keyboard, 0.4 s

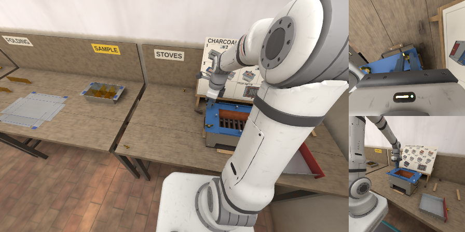R 185 500 473, -1 100 0, 44 1 90, 13. Base. Camera 674, 0 78 62, 100 0 0

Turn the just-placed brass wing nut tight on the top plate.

> z13
